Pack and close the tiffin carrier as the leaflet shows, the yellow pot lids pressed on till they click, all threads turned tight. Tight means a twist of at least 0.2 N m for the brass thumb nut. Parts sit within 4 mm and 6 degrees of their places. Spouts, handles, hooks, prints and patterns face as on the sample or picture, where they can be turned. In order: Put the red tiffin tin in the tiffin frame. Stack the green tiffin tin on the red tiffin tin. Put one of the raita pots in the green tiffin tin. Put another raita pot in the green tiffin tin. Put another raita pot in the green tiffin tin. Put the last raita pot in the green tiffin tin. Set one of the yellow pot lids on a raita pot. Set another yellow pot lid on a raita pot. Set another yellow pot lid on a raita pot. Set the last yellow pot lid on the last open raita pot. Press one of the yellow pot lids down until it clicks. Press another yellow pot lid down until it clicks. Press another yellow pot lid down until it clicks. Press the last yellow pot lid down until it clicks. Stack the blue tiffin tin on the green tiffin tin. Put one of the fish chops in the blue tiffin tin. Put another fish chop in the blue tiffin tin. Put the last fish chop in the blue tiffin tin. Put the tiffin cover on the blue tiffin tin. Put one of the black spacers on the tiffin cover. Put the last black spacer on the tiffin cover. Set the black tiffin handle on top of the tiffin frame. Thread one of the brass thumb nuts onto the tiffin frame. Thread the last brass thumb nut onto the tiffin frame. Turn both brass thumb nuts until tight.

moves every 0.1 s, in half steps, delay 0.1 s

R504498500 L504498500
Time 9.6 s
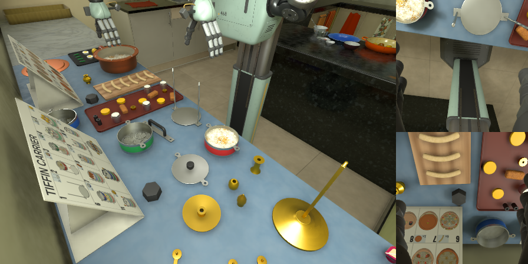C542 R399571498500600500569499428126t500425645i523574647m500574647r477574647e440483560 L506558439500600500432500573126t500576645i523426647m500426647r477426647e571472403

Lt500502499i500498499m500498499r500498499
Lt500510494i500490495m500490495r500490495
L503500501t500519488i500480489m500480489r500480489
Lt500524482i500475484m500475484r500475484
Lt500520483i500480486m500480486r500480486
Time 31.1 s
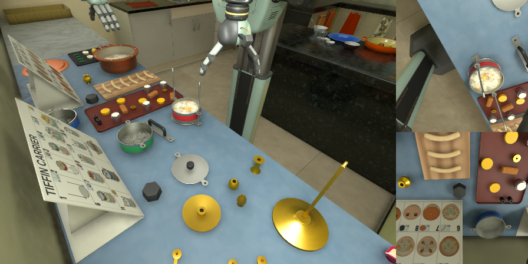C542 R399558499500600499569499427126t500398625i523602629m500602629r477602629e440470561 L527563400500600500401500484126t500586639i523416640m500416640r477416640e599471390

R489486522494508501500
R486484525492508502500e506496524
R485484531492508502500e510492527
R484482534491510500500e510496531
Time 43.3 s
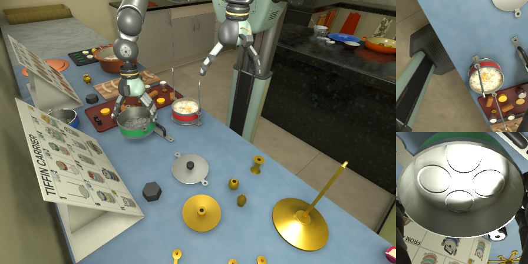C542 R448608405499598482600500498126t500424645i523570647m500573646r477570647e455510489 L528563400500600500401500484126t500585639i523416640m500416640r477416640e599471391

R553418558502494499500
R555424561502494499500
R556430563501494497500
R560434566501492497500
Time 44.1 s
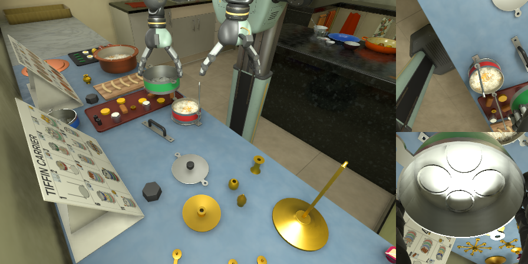C542 R472577432501598482600501507126t500424645i523570647m500573646r477570647e444486510 L527563400500600500401500484126t500585639i523416640m500416640r477416640e599471391

R573464577501494497500e495476530
R573478577501494497500e496482522
R569494574502494499500
R559514564502494499500
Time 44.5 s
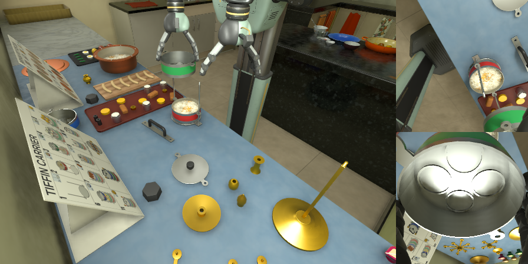C542 R487570448502598482599501512126t500424645i523570647m500573646r477570647e442480517 L528563400500600500401500484126t500585639i523416640m500416640r477416640e599471390

R543536547
R528552531
R514558518
R506550508
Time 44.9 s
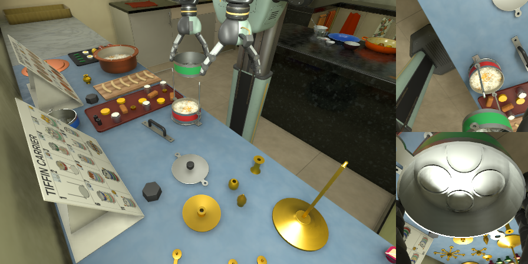C542 R497577458502598483599500515126t500424645i523570647m500573646r477570647e442483515 L528563400500600500401500484126t500586639i523416640m500416640r477416640e599471390

R503534505500498500500
R502518504e500508496
hold
hold
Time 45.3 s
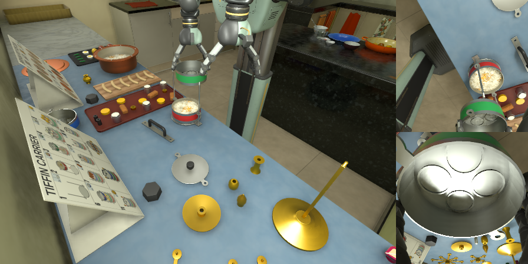C542 R498586459502599483599500515126t500424645i523570647m500573646r477570647e441489512 L527563400500600500401500484126t500585639i523416640m500416640r477416640e599471390

hold
hold
hold
hold
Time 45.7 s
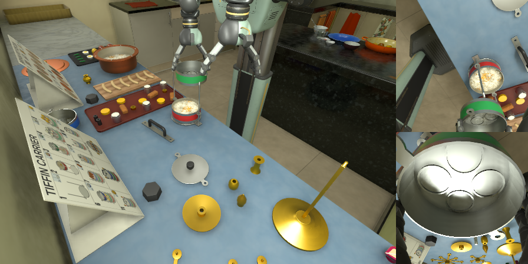C542 R498586459502598483599500515126t500424645i523570647m500573646r477570647e441488512 L528563400500600500401500484126t500586639i523416640m500416640r477416640e599471391

R500498500
hold
Rt500513505
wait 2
R494498492
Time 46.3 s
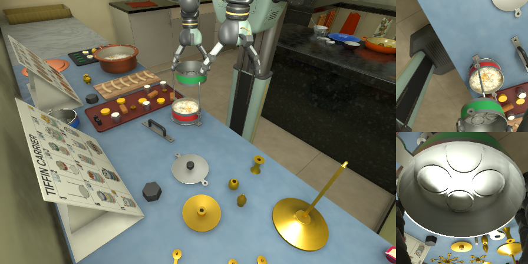C542 R497586458502599483599500515126t500424645i523570647m500573646r477570648e441488512 L528563400500600500401500484126t500585639i523416640m500416640r477416640e599471391

R489496479498500501500
R481496465
R477498456499500503500
R479502461
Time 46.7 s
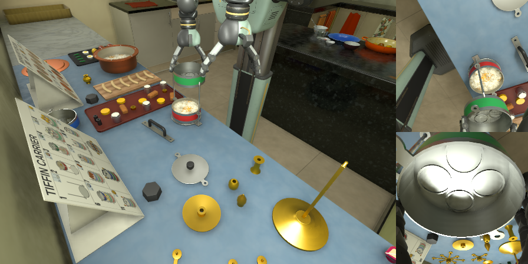C542 R495586454502598482599501515126t500424645i523570647m500573646r477570648e442489511 L528563400500600500401500484126t500586639i523416640m500416640r477416640e599471391

R489506474498500501500
R494508489
R498508501
R499508503
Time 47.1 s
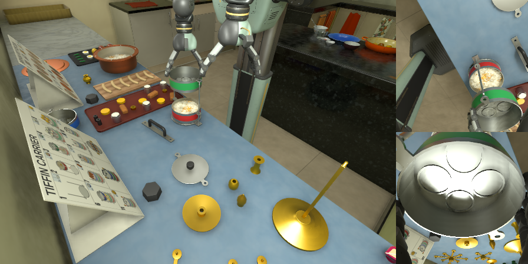C542 R492587447501598482599501515126t500424645i523570647m500573646r477570648e443490509 L528563399500600500401500484126t500586639i523416640m500416640r477416640e599471391

R499508503498500501500
R501506502
R502502504
hold
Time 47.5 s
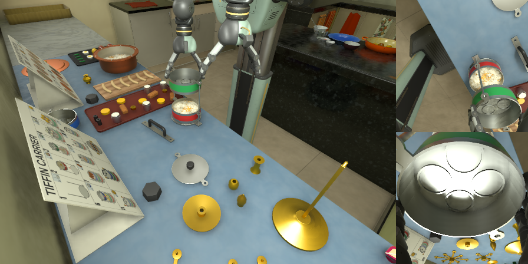C542 R492589447501598482599502515126t500424645i523570647m500573646r477570648e443492508 L528563400500600500401500484126t500586639i523416640m500416640r477416640e599471391

hold
R500510504
R500528504
R501550502e501530486
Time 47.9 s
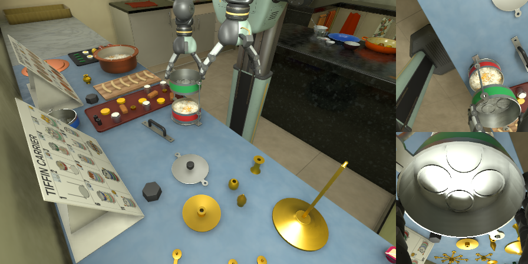C542 R492591447501598482599502515126t500424645i523570647m500573646r477570648e442493508 L528563400500600500401500484126t500585639i523416640m500416640r477416640e599471390

R499566503e502538483
R500570504
R500566504
R502552504t500512504i500493502m500489503
